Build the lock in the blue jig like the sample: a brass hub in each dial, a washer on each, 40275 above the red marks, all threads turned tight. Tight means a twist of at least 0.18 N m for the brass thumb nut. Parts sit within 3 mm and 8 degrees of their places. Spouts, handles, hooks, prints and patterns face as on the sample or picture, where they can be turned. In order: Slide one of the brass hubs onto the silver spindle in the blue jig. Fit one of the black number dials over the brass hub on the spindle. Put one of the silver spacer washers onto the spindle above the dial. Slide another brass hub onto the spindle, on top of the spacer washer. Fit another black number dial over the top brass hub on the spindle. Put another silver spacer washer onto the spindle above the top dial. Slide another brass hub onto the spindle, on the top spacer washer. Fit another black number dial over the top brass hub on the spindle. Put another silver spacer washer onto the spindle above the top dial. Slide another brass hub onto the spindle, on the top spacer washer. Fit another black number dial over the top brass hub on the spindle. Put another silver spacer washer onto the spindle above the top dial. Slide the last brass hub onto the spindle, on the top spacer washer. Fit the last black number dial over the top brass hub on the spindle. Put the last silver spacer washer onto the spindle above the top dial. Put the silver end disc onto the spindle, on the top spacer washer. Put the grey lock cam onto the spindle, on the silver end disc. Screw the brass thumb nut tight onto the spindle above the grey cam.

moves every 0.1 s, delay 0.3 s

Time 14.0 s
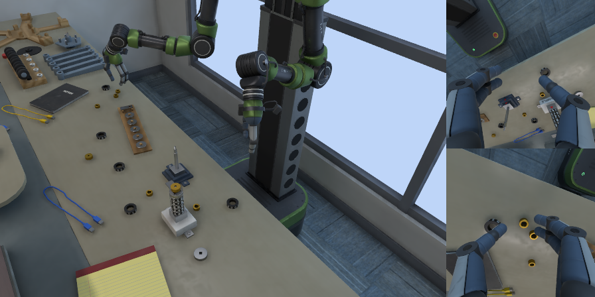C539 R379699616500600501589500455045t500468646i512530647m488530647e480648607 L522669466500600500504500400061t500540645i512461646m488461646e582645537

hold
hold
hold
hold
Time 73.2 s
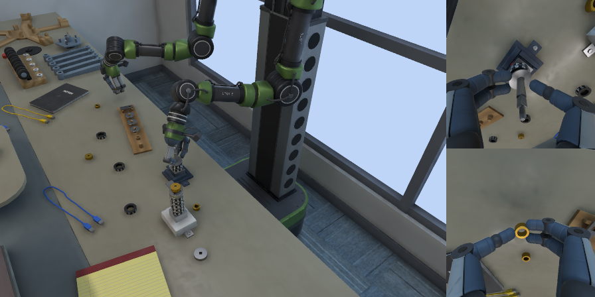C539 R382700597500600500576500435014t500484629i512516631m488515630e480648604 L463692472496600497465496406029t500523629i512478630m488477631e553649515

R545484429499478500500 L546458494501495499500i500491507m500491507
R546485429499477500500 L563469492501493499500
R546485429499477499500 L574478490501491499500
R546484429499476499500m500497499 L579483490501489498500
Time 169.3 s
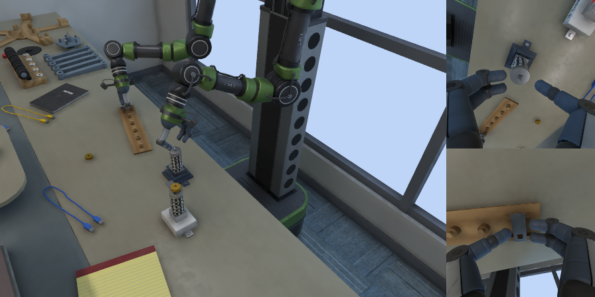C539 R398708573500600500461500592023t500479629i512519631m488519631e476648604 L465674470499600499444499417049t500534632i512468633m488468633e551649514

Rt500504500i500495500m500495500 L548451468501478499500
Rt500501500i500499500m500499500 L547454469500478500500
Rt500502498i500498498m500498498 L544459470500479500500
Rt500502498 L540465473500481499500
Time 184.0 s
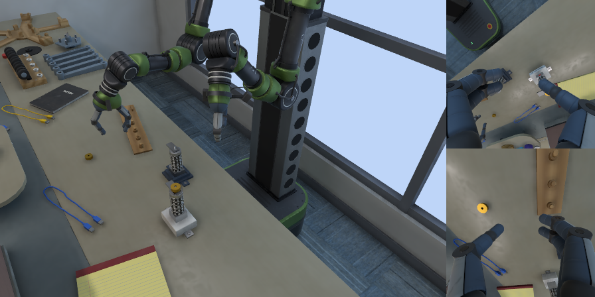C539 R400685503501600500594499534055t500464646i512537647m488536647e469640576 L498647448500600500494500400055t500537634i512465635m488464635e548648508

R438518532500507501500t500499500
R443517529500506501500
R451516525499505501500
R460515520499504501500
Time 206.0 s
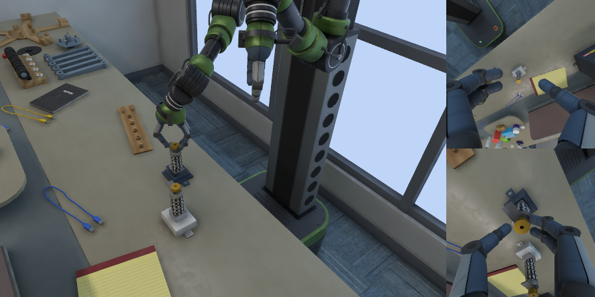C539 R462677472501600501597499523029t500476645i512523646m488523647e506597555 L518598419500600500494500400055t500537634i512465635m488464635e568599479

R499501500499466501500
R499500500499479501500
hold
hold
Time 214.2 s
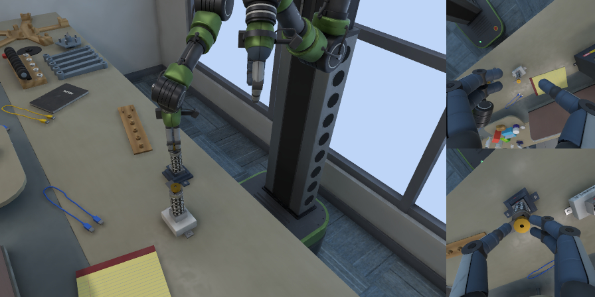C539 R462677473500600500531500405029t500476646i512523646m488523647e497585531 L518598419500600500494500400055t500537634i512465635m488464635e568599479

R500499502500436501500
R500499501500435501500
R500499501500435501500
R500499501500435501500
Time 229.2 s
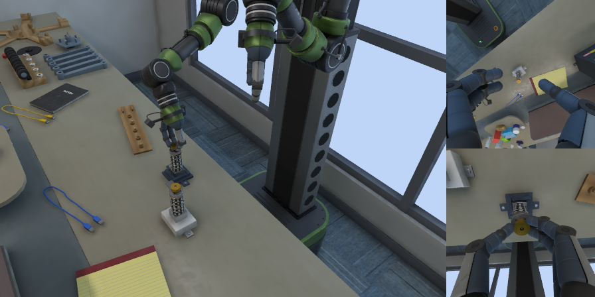C539 R462678473500600502452498588019t500482645i512517646m488519647e501597557 L518598419500600500494500400055t500537634i512465635m488464635e568599479

R499499499497535502500
R500499499498521501500
R500498500499511501500
hold
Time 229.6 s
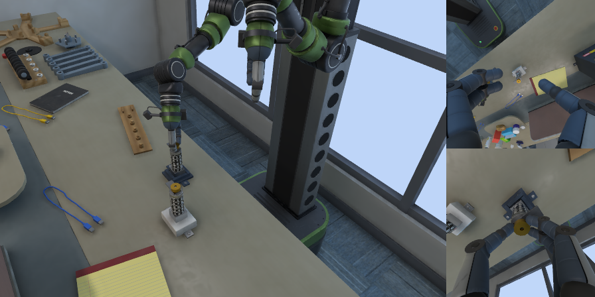C539 R462678472501600501507499600019t500482645i512517646m488519647e505599562 L518598419500600500494500400055t500537634i512465635m488464635e568599479

hold
hold
hold
R500499501
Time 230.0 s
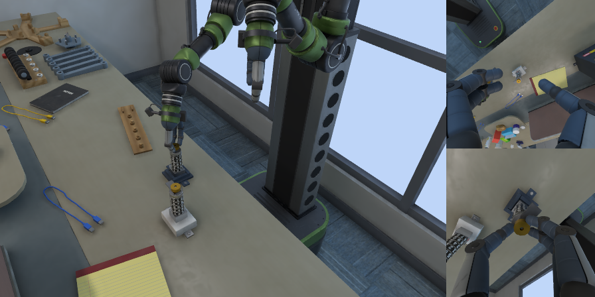C539 R462678472500600500521500598019t500482645i512517646m488519647e506599562 L518598419500600500494500400055t500537634i512465635m488464635e568599479

hold
R500498501500495500500t500504499i500497499m500497499
R501498501500486500500t500501500i500500501m500499500
R501497501500472500500t500499500i500502500m500502500
R501496501500459500500t500497500i500503500m500503500
R501496501500448500500t500497500i500504500m500504500
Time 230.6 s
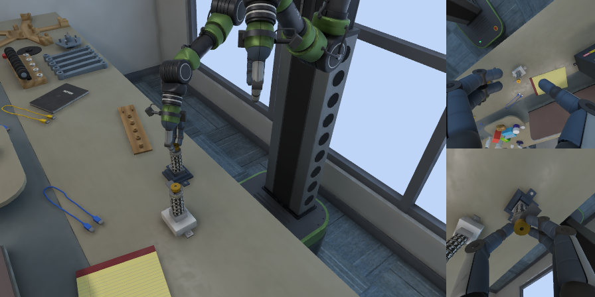C539 R462678472500600500519500598020t500481645i512517646m488519647e506599562 L518598419500600500494500400055t500537634i512465635m488464635e568599479

R501497501499441500500i500503500
R501498501499437499500t500499499
R501498500499435499500
R501498500499434499500
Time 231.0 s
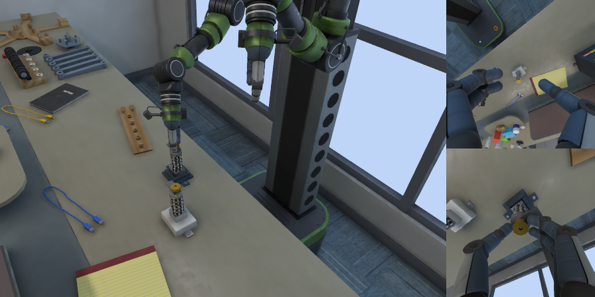C539 R462678472499600501476498597027t500477646i512520647m488522647e502598559 L518598419500600500494500400055t500537634i512465635m488464635e568599479

R502499500500434499500
R501498501500434499500
R502498501500435499500
R501498502500435499500
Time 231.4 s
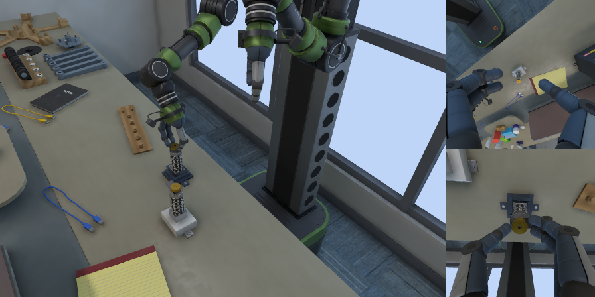C539 R462678473499600500419499559029t500476645i512521646m488523647e494593549 L518598419500600500494500400055t500537634i512465635m488464635e568599479

R501498502501435499500
R501498502501435499500
R501498502501435499500
R501498502501435499500i500501500
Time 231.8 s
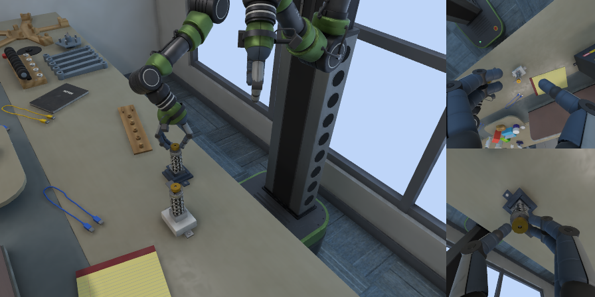C539 R462678473499600500400499491029t500476645i512521646m488523647e488587537 L518598419500600500494500400055t500537634i512465635m488464635e568599479

R501498502501435500500
R501498502501435500500
R501499502501435500500i500501500
R500499502501435500500t500500501
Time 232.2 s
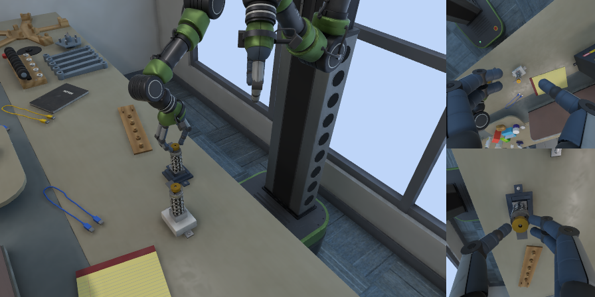C539 R462678473499600500430499429029t500476645i512522647m488523647e487580527 L518598419500600500494500400055t500537634i512465635m488464635e568599479

R500499502501435500500
R500499502501435500500
R500498501501435500500
R500499502500435500500
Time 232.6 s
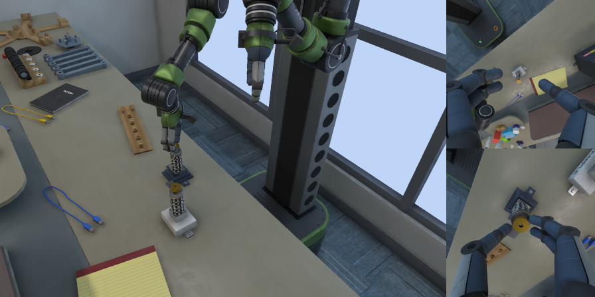C539 R462678473500600499493499400029t500476645i512523647m488523647e493582526 L518598419500600500494500400055t500537634i512465635m488464635e568599479

R500499502500435501500
R500499502500434501500
R500499501500434501500
R500499501500434501500
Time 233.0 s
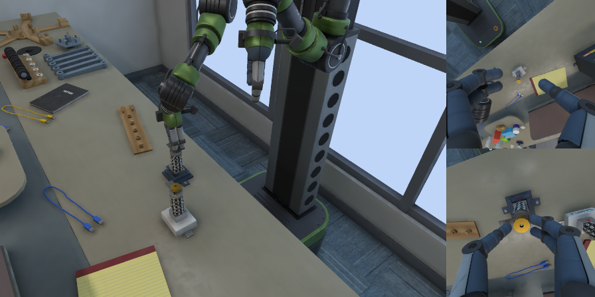C539 R462678473501600500559499419029t500476646i512523647m488523647e500589535 L518598419500600500494500400055t500537634i512465635m488464635e568599479

R500499501500435501500
R500499501500437501500
R500500501500439501500
R500501501499447501500
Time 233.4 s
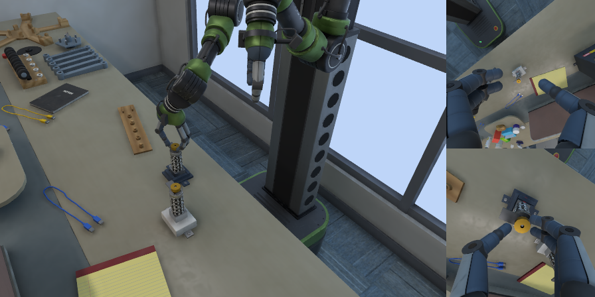C539 R462678472501600500598499478029t500476646i512523647m488523647e505595548 L518598419500600500494500400055t500537634i512465635m488464635e568599479

R499502501499458501500
R499501501499472501500
hold
hold
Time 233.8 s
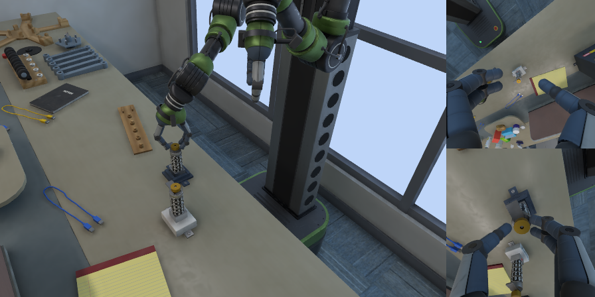C539 R462678472501600501592499540029t500476646i512523647m488523647e507598558 L518598419500600500494500400055t500537634i512465635m488464635e568599479

hold
R501499501500499500500
hold
hold
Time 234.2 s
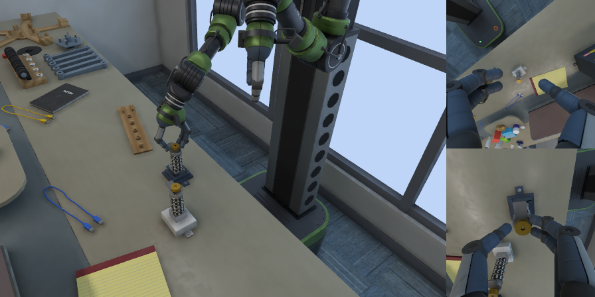C539 R461678472500600500583500556029t500476646i512523647m488523647e507598559 L518598419500600500494500400055t500537634i512465635m488464635e568599479

hold
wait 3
R500500501500505500500t500506500i500495500m500494500
R500500501500511500500
R500500501500516500500t500506500i500495500m500494500
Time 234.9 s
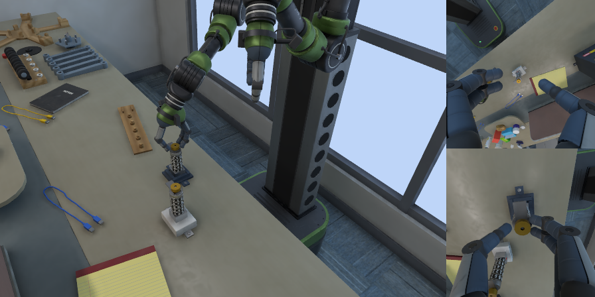C539 R462678472500600500582500557029t500476646i512523647m488523647e507598559 L518598419500600500494500400055t500537634i512465635m488464635e568599479

R500499501500517500500t500506499i500495500m500500499
R500499501500514500500t500502499i500499500m500497499
R500499501500511500500t500511495i500492497m500488496
R500499501500514501500t500519491i500486494m500481493
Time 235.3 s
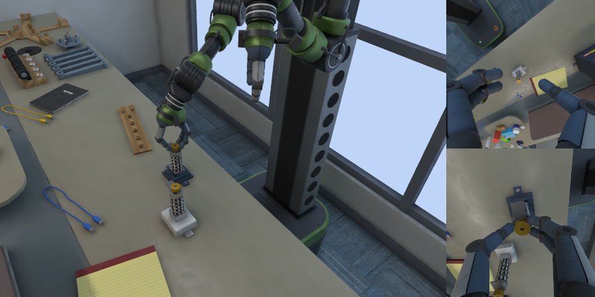C539 R462678473500600501589500545021t500482646i512518647m488521648e507598558 L518598419500600500494500400055t500537634i512465635m488464635e568599479

R501499501500521501500t500520491i500485494m500481493
R501499501500533501500m500481493
R501499501499544500500t500518492
R500499501499552500500t500520491i500486495m500480493
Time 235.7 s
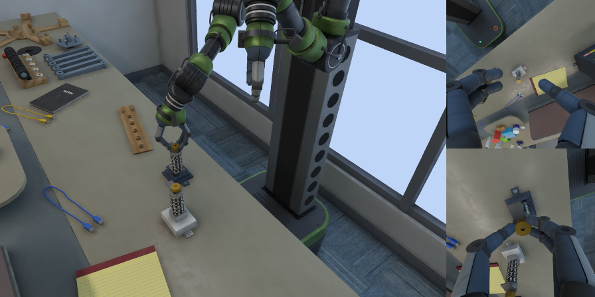C539 R462678473500600501595500530017t500484645i512517646m488520647e507597556 L518598419500600500494500400055t500537634i512465635m488464635e568599479

R500499501500556500500t500522489i500483493m500478491
R500499501500557501500t500525487i500481492m500476490
R500499501501558501500i500480492m500475490
R501499501501558501500t500525487
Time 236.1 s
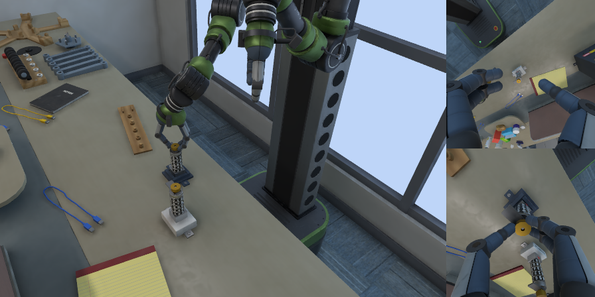C539 R462678473501600499598499480017t500484645i512516646m488520647e505595547 L518598419500600500494500400055t500537634i512465635m488464635e568599479

R501499502501558500500i500481492
R501499502501558500500
R501499502501559500500
R501499502500559500500
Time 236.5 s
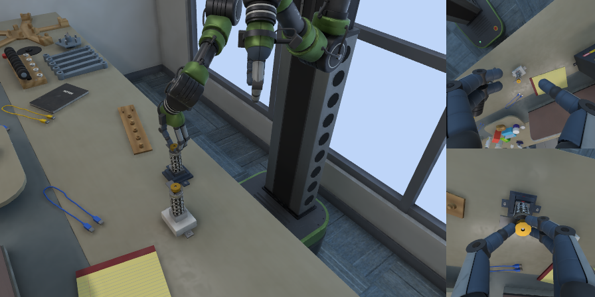C539 R462678473500600499568500427016t500484644i512516646m488520647e500589536 L518598419500600500494500400055t500537634i512465635m488464635e568599479

R501499502500559499500
R501499502500558499500
R501499502500558499500
R501499502500559499500
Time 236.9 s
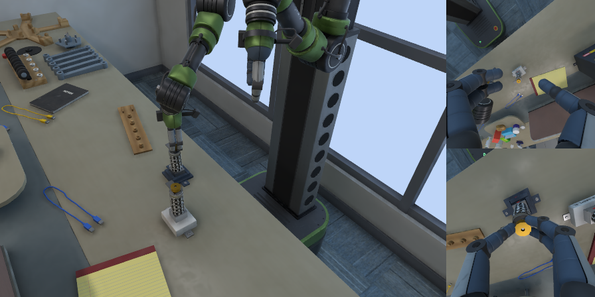C539 R462678473499600499512500401016t500485644i512516646m488520647e494582527 L518598419500600500494500400055t500537634i512465635m488464635e568599479

R501499502500558499500
R501499503500555499500
R501499502500551499500
R502499502499543499500
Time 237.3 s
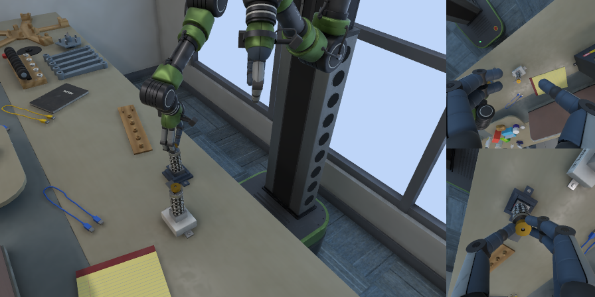C539 R462678472499600500451499413016t500485644i512516646m488520647e488578524 L518598419500600500494500400055t500537634i512465635m488464635e568599479

R501499501499536499500
R501499501499530499500
R500499501499528500500t500522490i500483493m500477490
R501499501500527500500t500521491i500484494m500477491
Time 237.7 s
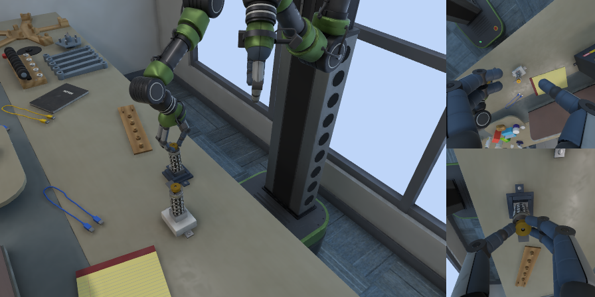C539 R463678473499600501416500446016t500485644i512516646m488520647e486582529 L518598419500600500494500400055t500537634i512465635m488464635e568599479

R501499501500526500500t500517493i500487495m500481493
R501499501500526500500t500520491i500485494m500479492
R500499501499526500500t500519492i500486495m500480493
R500499501499526500500t500518493i500487495m500481493
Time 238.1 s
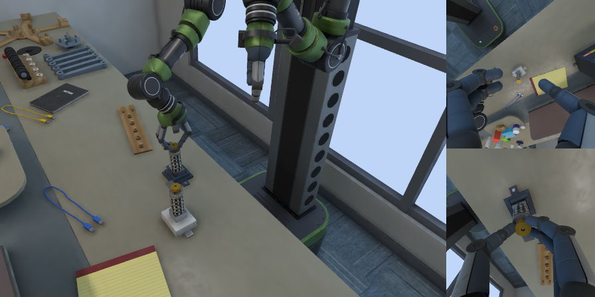C539 R463678473499600501404500474016t500484645i512516646m488520647e487585534 L518598419500600500494500400055t500537634i512465635m488464635e568599479

R500499501499526500500
R500499501499526500500
R501499501499526500500
R501499501500526500500t500521491i500485494m500479492
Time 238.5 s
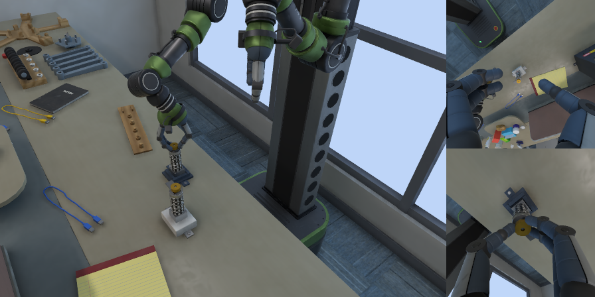C539 R463678472499600500400499502017t500484645i512516646m488520647e489588539 L518598419500600500494500400055t500537634i512465635m488464635e568599479

R501499501500525500500t500523489i500483493m500477490
R501499501500524500500t500525487i500481492m500475489
R501499501499522500500
R501499501499516500500
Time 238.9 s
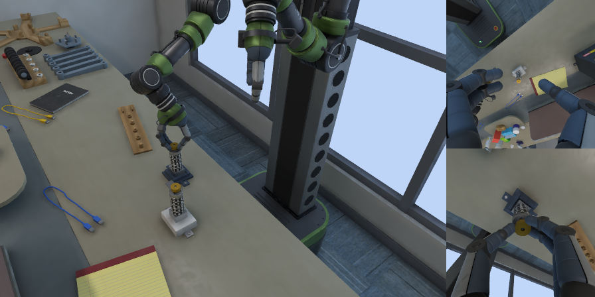C539 R463678472500600501404499529016t500484645i512516646m488520647e491591544 L518598419500600500494500400055t500537634i512465635m488464635e568599479

hold
hold
R500499502500501500500
hold
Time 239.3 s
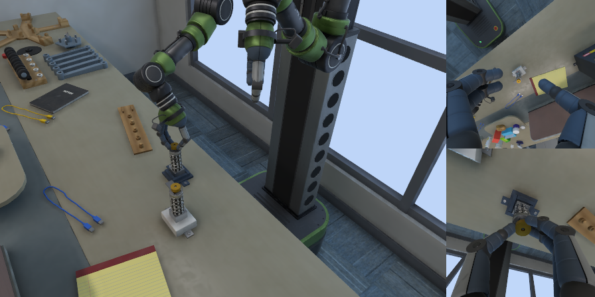C539 R463678472500600500412500547016t500485644i512516646m488520647e493593548 L518598419500600500494500400055t500537634i512465635m488464635e568599479

hold
R501499501
R501499501500501500500
R501499501500506500500
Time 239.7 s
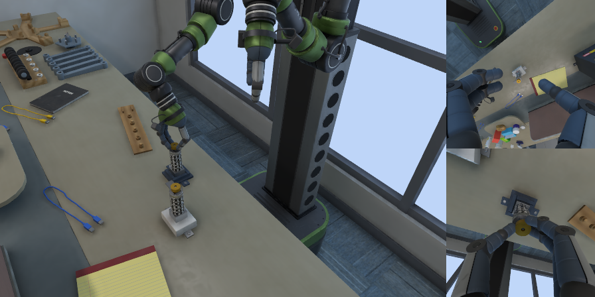C539 R462678472500600500412500548016t500485644i512516646m488520647e493593548 L518598419500600500494500400055t500537634i512465635m488464635e568599479

R501499501500511500500
R500499501500516500500
R500499501500518500500
R500499501500519500500
R501499501500518500500
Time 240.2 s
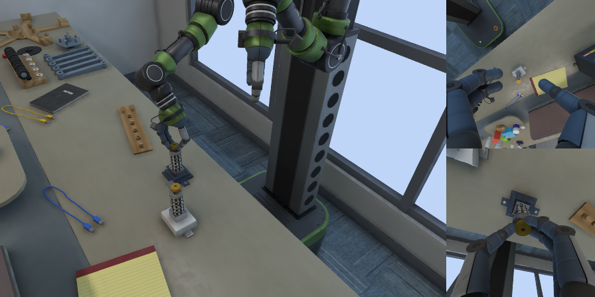C539 R463678472500600500417500555016t500485644i512516646m488520647e494593549 L518598419500600500494500400055t500537634i512465635m488464635e568599479

R501499501499513500500
R501499501499508500500
hold
hold
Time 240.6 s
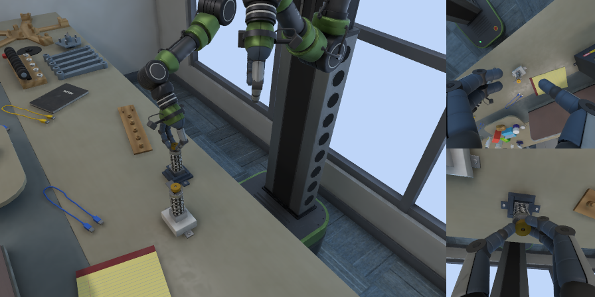C539 R462678472500600501428500570016t500484644i512516646m488520647e496595552 L518598419500600500494500400055t500537634i512465635m488464635e568599479

hold
R500499501500506500500
R500499501500511500500
R500499501500515500500
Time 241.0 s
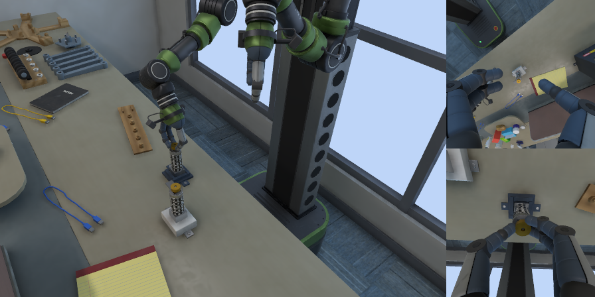C539 R462678472500600500430500572016t500484644i512516646m488520647e497595552 L518598419500600500494500400055t500537634i512465635m488464635e568599479

R501499501500516500500
R501499501500517500500t500524488m500474488
R501499502500518500500
R500499502500518501500
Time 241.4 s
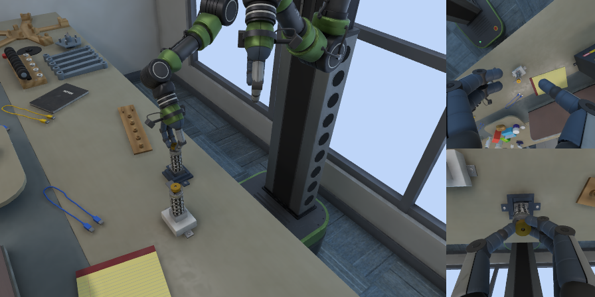C539 R462679472500600500440500580016t500484644i512515646m488520647e498596554 L518598419500600500494500400055t500537634i512465635m488464635e568599479

R500499501500517501500
R501499501500512500500
R501499501499507500500
hold
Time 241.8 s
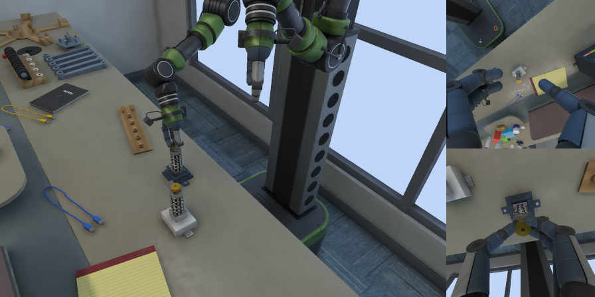C539 R462679472500600501455499590016t500484644i512515646m488520647e500597557 L518598419500600500494500400055t500537634i512465635m488464635e568599479

hold
R500499501500500500500
hold
hold
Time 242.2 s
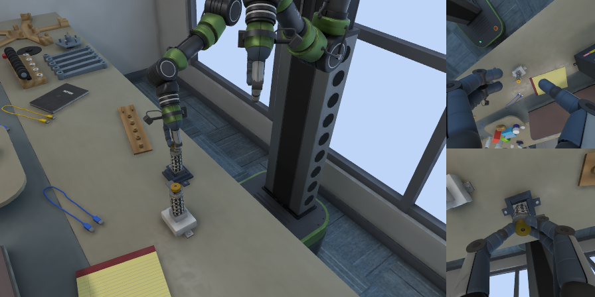C539 R462679472500600500460500592016t500484644i512515646m488520647e501597557 L518598419500600500494500400055t500537634i512465635m488464635e568599479

hold
hold
R501499501500498500500t500514495i500489496m500485495
R501499501500497500500t500501500i500499500m500498500
R501499501500495500500t500499500i500501500m500501500
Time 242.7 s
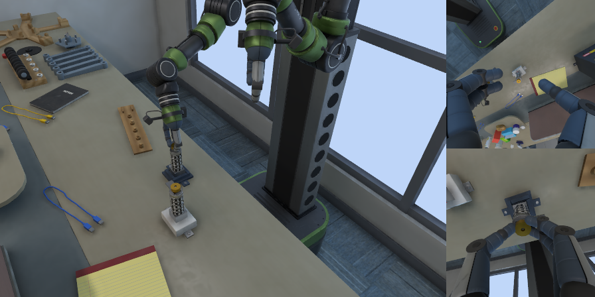C539 R462679472500600500460500591016t500484644i512515646m488520647e501597557 L518598419500600500494500400055t500537634i512465635m488464635e568599479

R500499501500495500500t500498499i500503500m500503500
R500500501500496500500t500498499i500504499m500504499
Rt500493500i500508500m500507500
Rt500490500i500511500m500506500
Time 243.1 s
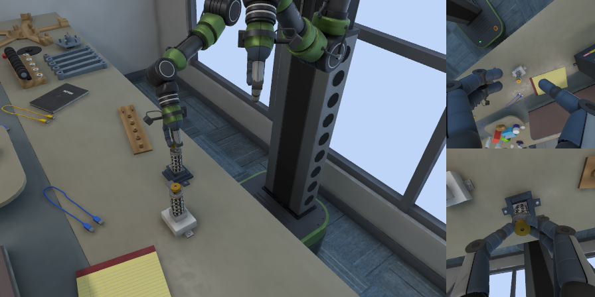C539 R462678472500600500455500590021t500481645i512517646m488521647e500597557 L518598419500600500494500400055t500537634i512465635m488464635e568599479

R501499502i500508501
hold
Rt500499501
hold
